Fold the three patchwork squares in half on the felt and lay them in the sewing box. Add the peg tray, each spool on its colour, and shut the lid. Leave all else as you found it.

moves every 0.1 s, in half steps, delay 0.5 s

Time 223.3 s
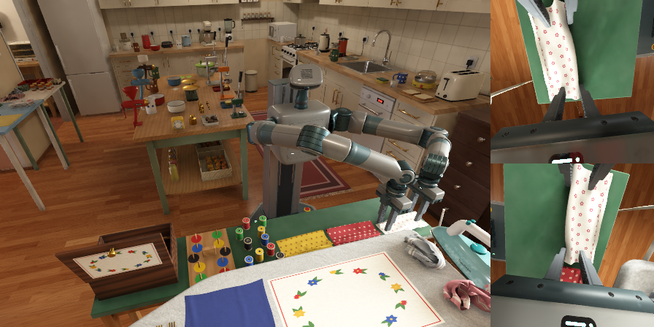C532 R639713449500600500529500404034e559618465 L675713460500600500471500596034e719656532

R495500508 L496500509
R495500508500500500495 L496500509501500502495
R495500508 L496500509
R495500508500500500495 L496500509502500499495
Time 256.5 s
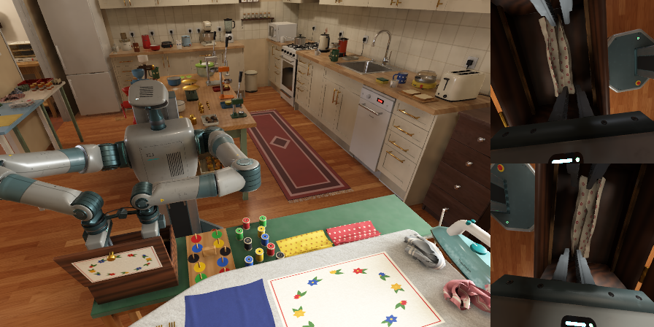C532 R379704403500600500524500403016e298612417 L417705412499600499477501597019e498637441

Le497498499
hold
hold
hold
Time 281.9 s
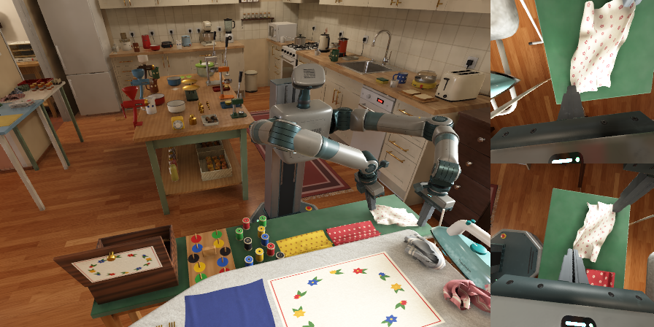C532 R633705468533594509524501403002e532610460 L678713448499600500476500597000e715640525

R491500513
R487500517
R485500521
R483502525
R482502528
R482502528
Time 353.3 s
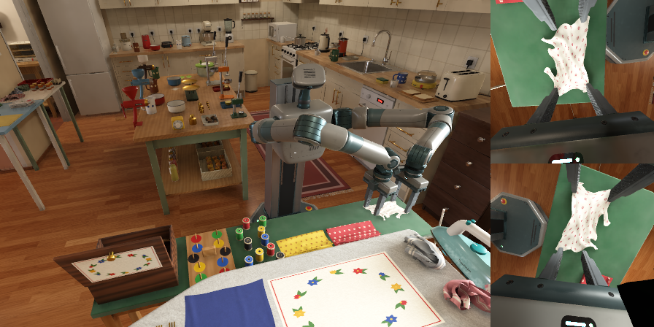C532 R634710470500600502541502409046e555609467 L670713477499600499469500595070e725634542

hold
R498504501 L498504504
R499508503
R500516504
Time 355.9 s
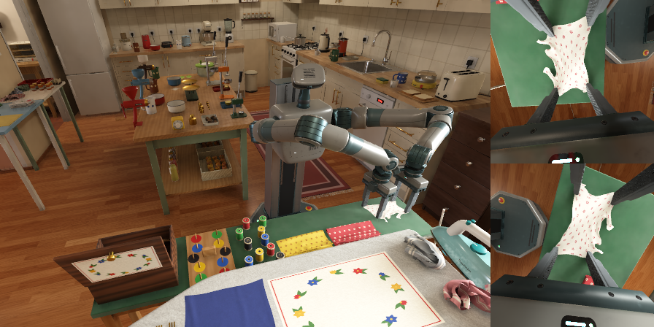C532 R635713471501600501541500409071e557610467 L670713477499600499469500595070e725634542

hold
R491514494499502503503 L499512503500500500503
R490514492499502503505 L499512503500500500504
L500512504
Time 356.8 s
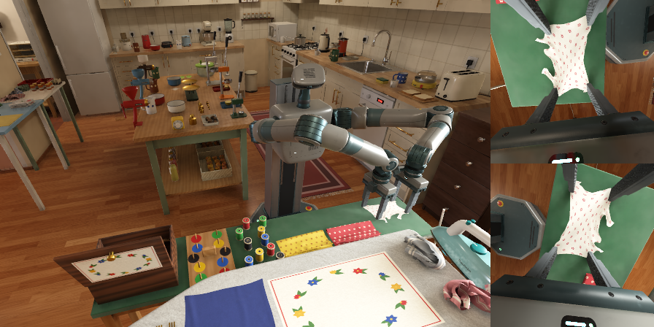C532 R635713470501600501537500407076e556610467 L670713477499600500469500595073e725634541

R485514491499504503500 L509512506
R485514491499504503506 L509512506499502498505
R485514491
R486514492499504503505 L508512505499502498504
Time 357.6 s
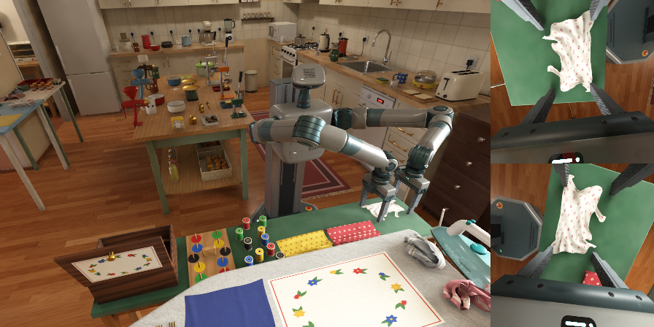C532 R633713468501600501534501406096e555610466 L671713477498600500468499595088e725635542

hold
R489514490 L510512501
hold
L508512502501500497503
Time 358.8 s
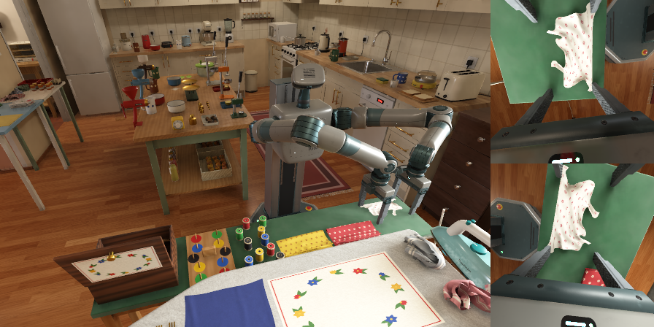C532 R632713467501600501531501405108e554610466 L672713478498600500469499595098e726635543

R495510489497502502496 L504508495498500497497
R499506487496500500500 L504506488
R503504479 L506504480
R505504471496498500500 L507504470
R508504464 L508504464e492498484
R508504460 L509504459496502498500e490500480
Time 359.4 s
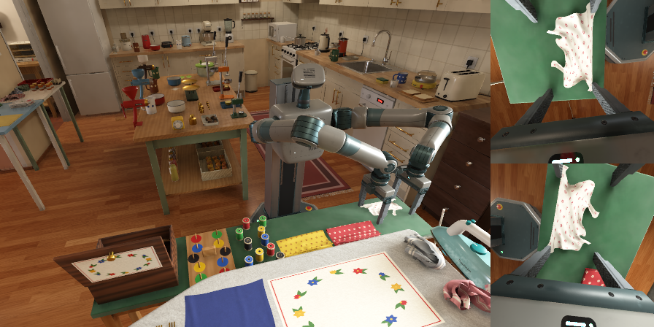C532 R632713467501600501531501405108e554610466 L672713478498600500469499595099e726635544

R509504454 L512504455e488500477
R509504451 L512504452e487504475
R511504450 L513504454e487504475
R510504456 L512504459e488506477
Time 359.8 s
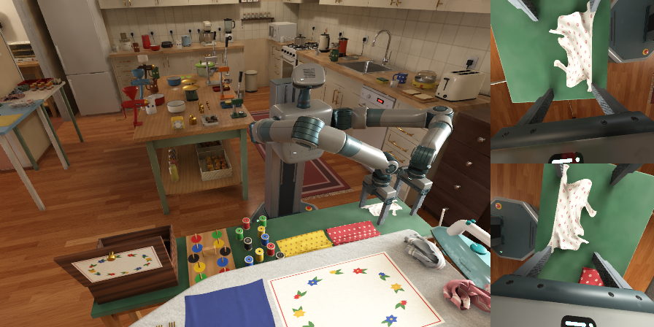C532 R632713465501600501531501405104e554611466 L673713476499600500468499595095e725635542

R508504464 L508504469e489502483
R506502472 L507502477
R503496482 L504496483
R500488488 L502488489497500499500
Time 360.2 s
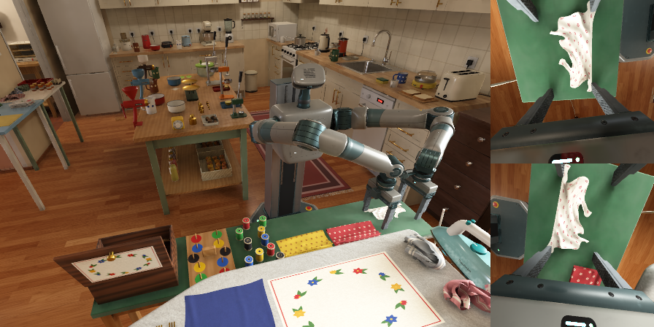C532 R634713458500600501532501405104e555613465 L675713469499600500469499595096e723635538

R498480494e502486506 L500480496
R497474499497500499493 L498472501500500500493
R499478506500496500500 L494476506500506500500
R500486512500492500485 L491484508500512500485
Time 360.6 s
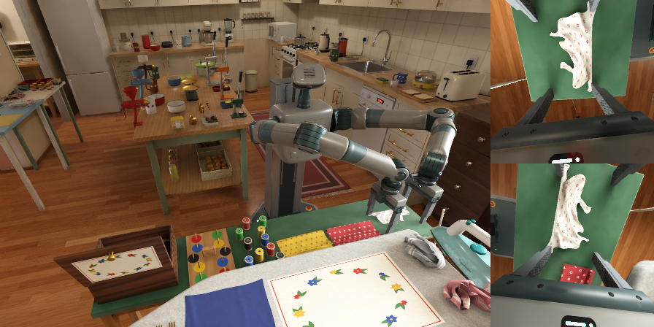C532 R636713452500600501532501405104e556616464 L676713464499600500469499595096e721635535

R504494517500484500500 L485494510499520498500
R505496523500478500484 L481496515499528498484
R505496527500474500500 L476496518500534500500
R505496527502472499492 L476496518500536500493
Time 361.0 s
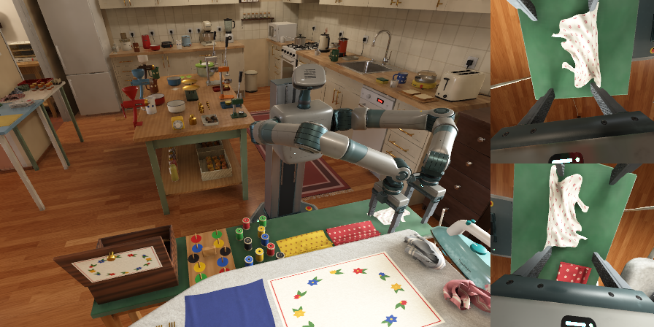C532 R636711451500600500532500405096e556614465 L677711462499600500469500595089e721633535

R505498523502476499500 L479498516500530500500
R504498517501482502500 L484498512500524500500
R500500512501490502500
hold
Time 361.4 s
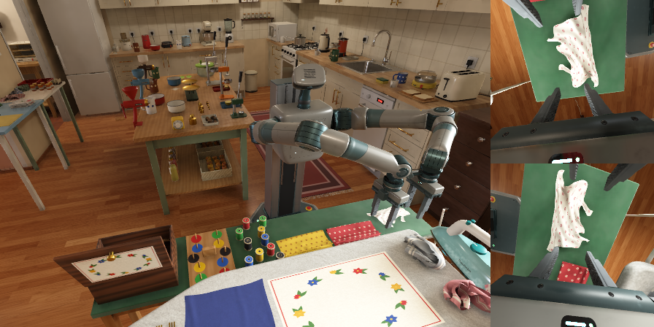C532 R637709453500600500539500408065e556613466 L675709464499600500478500598058e721633535

hold
L497498502
R498498501
hold
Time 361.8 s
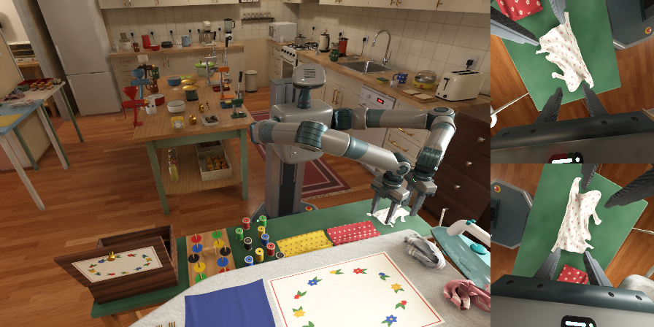C532 R638709457500600501551500414057e557614466 L672709466499600500495500600051e721633536

R499498503 L496498505500498500497
R499498506499498498500 L495500510500494500500
R498500508 L492500517500490500500
R498500511 L489502524500484500500
R499502513500498500500 L488502526500482500494
R499502513 L490504525500484500500e505498508
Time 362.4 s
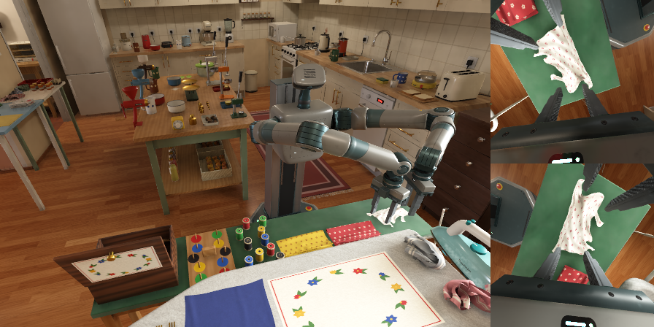C532 R638709457500600501553501415057e558614466 L672709467499600500498500600051e721633536

R499506510 L493506519500488500500e502500503
R499510506 L493510511
R498516501 L494516506
R498520501 L497522502
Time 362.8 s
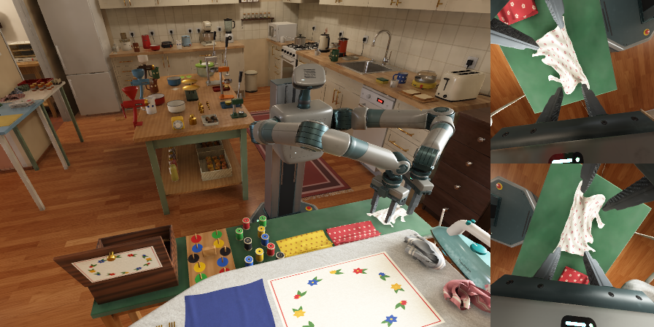C532 R638709459500600501554500416057e557614466 L671709469499600500492500600041e722633537

R498522501 L498522501
R498520501 L498518501
R497514502 L498516501
hold
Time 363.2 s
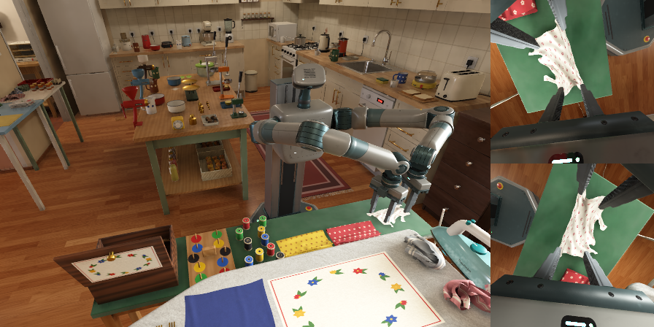C532 R638711460500600501554501416057e558614466 L670711472499600500486500599042e723633538

hold
hold
hold
L499516503
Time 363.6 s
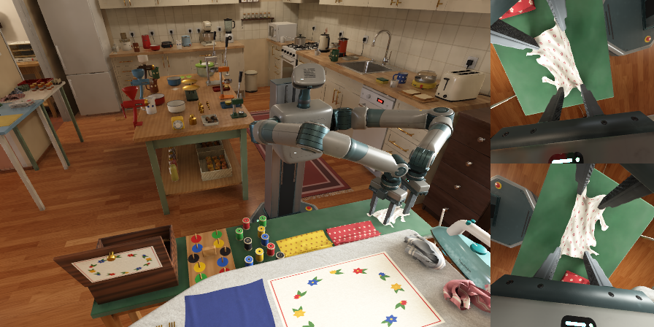C532 R639713460500600501554500416057e558616465 L670713472499600500486500599041e723635538

hold
R498514504500500500504 L498516504500500500503
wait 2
R496514505
hold
R496514505500502500500 L497516507
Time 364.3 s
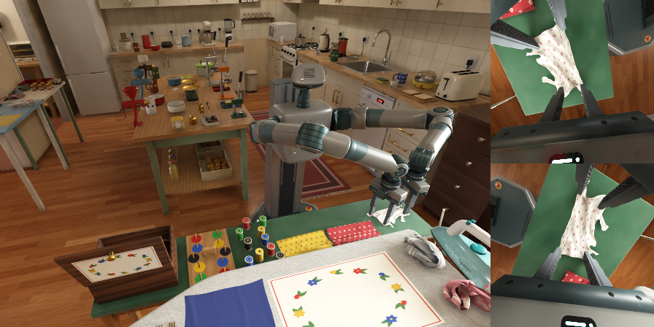C532 R639713460500600501554500416057e559616465 L670713472499600500486500599042e723635537

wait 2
R497514507500500500504 L497516507501498502504
hold
R495514508 L498516508
R495514508500502500500
hold
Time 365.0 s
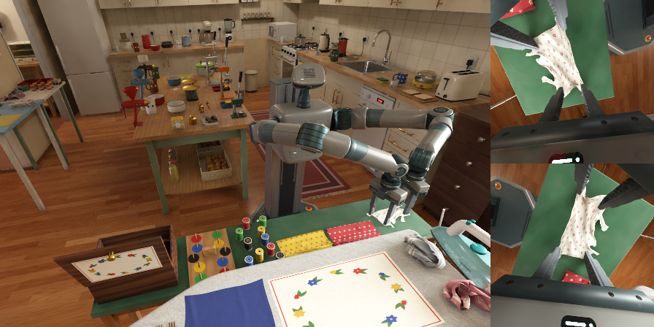C532 R639713460500600501554500416060e558616465 L670713472500600500486500599044e723635537

hold
L496516509
R495514508
hold
hold
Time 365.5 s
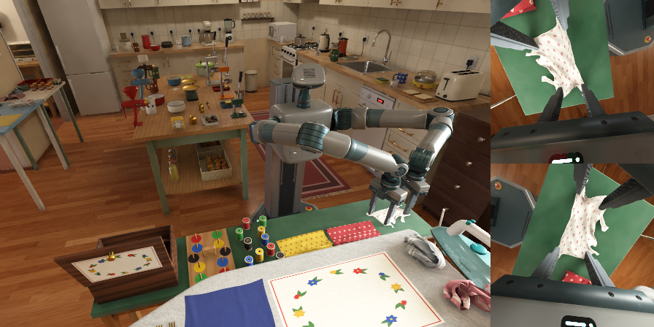C532 R638713460500600500553500415063e558616465 L669713472499600500485500599047e723635538

R496514509500502500504 L498516511500500500505
hold
R495514508
R495514508
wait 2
R495514510 L498516511
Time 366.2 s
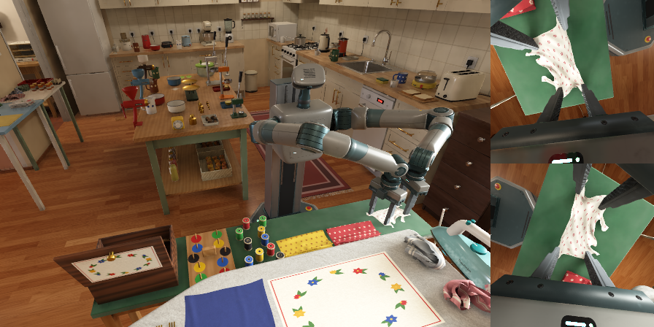C532 R638713460500600501553500415066e558615465 L669713472499600500485500599046e723635538

hold
R495514510500502500504 L498516511501500502504
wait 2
L498516508500498500500
hold
R495514508
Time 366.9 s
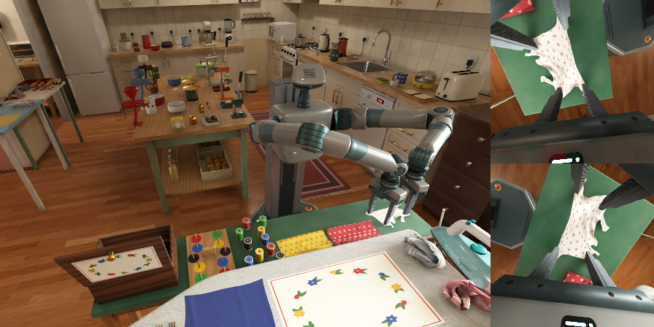C532 R638713460500600500552500415068e558615465 L669713473500600499485500599050e723635538

hold
L499516510
R496514509 L499516510500500500505
hold
R495514510500502500504
L499516510
hold
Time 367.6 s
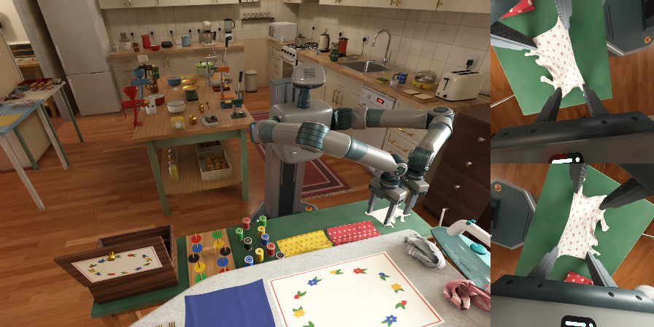C532 R638713461500600500552500414070e558615466 L669713473499600500484500599053e723635538

hold
hold
R495514508 L499516510
hold
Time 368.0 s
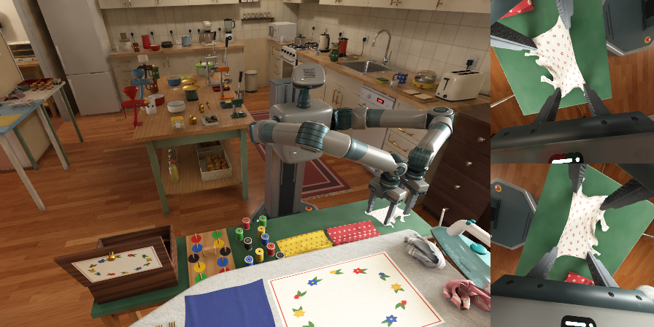C532 R638713461500600500551500414073e558615466 L669713473499600499485500599056e723635538

L498516511
R495514508500500500504 L499516510500500500505
hold
R496514509 L498516508
R495514508 L498516508
R495514508500502500500
L499516510
R495514508
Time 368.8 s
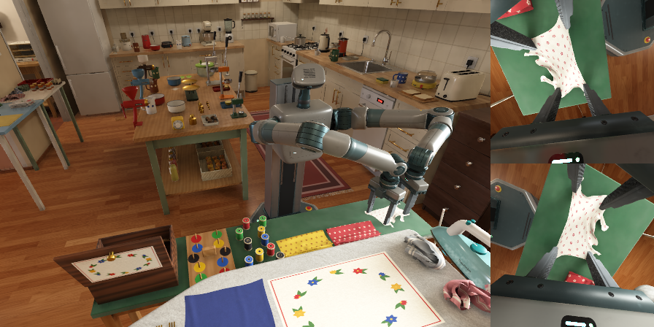C532 R638713461500600500551500414073e558615466 L669713473499600500485500599060e724635539

hold
R495514508500500500505 L499516510500500500504
hold
R495514508
L499516510
R495514508
hold
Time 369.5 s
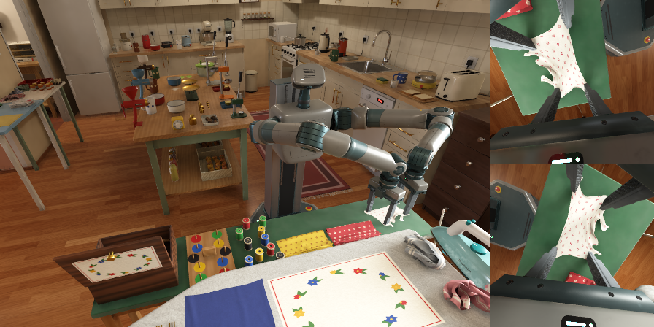C532 R638713462500600500551500414076e558615466 L669713474499600500485500599060e724635539

hold
hold
R495514508500502500500
L499516510
L499516510500498500500
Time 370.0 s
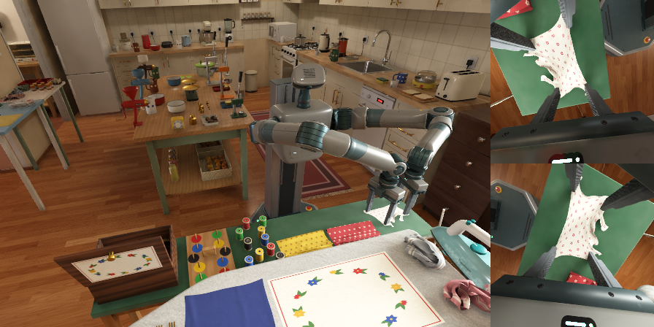C532 R638713462500600500551500414080e558614466 L669713474499600500485500599062e724635539

R495514508500502500504 L499516510500498500505
L499516510
R495514508
R495514508 L499516510
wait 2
R494514509500502500500 L498516511500500500505
hold
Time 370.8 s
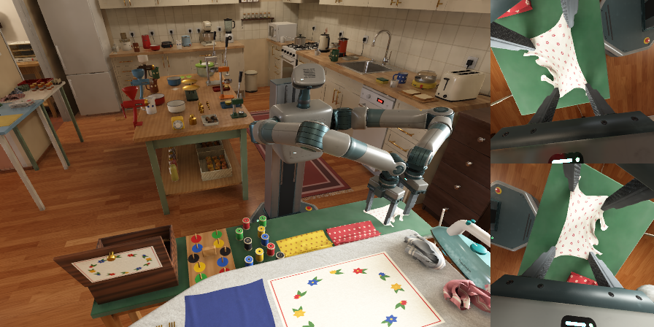C532 R638713462500600500549500413083e558614466 L669713474499600500484500599066e724635539

R494514509500502500504 L500516512500498500500
hold
L499516510
R495514508 L499516510
hold
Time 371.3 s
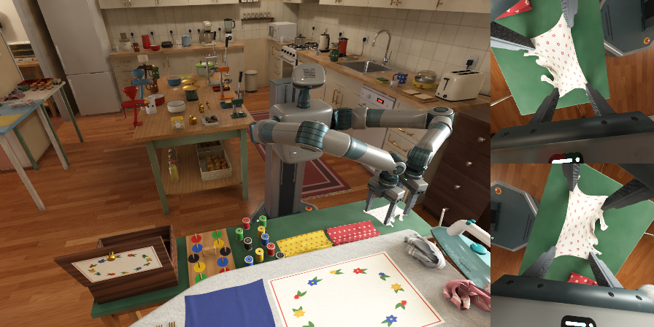C532 R638713462500600501549500413083e558614466 L669713474499600500484500599069e724635539

R495514508500502500500 L499516510
R495514508500502500504 L499516510500500500504
hold
R494514506 L499516510
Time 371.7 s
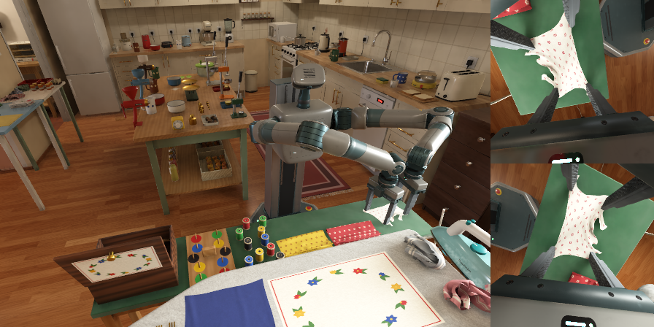C532 R637713463500600501548500413086e558614466 L669713475499600500483500599069e724635539

hold
R494514506 L499516510500498500500
hold
R494514509500502500500 L500516512
hold
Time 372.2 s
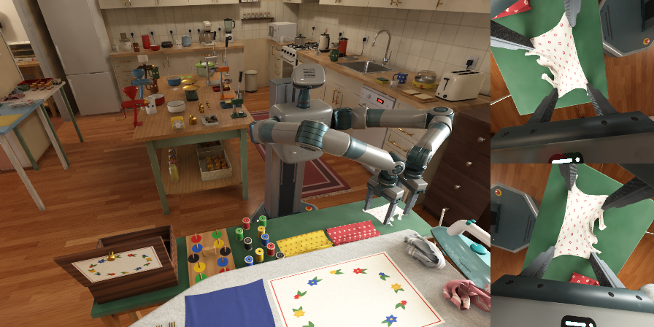C532 R637713463500600501548500412089e558614466 L669713475499600500483500599072e724635540

R494514509500502500504 L500516512500500500505
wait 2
R494514506
L501516509500498500500
hold
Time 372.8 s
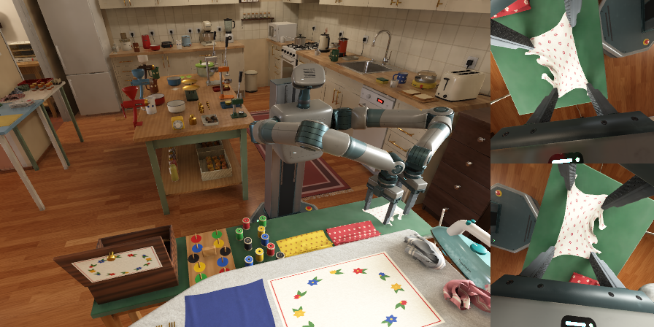C532 R637713463501600501547500412089e558614466 L669713476499600500482500598072e724635540

R494514506498502501504 L501516509500498500504e501502502
L499516510
R494514506e507502503
Re506502501 L501516509
R494514506
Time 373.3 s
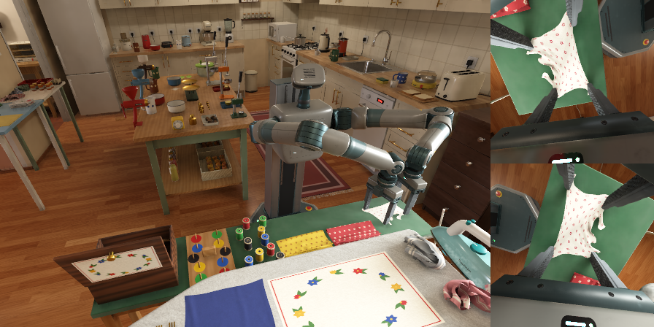C532 R637713464501600501547500412092e557613466 L669713476499600500482500598076e724635540

hold
R494514509 L501516509
R494514509500502500500
R494514509500502500505 L501516509500500500505
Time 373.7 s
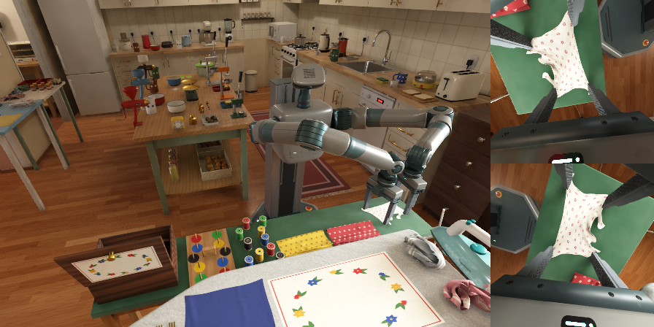C532 R637713464500600501546500411095e558613466 L669713476499600500481500598079e724634540

L500516512
hold
R494514506
hold
L501516509
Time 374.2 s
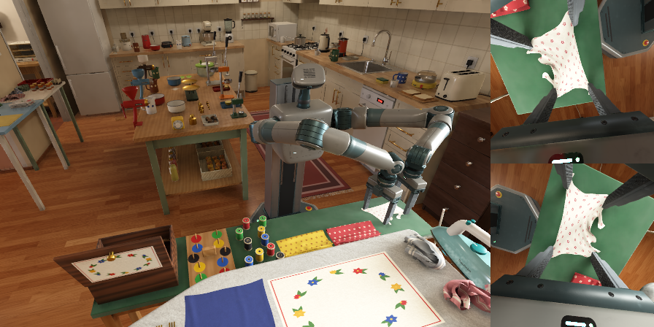C532 R637713464500600501546500411095e558612466 L669713476499600500481500598079e724634540

R494514506497500499504 L501516509500498500504
hold
L501516509
R496514505498500501500
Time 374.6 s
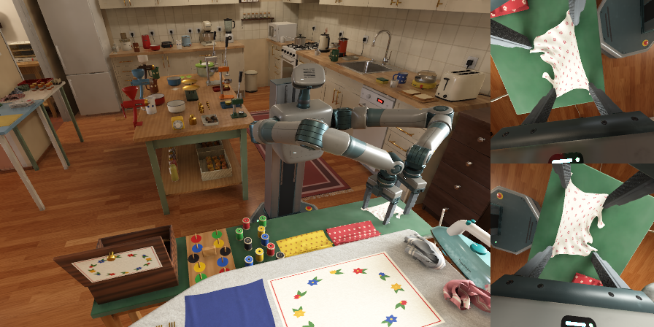C532 R637713465500600501545501411099e558613466 L669713477499600500481500598082e725634541

L501516509
R494514506
hold
L501516509
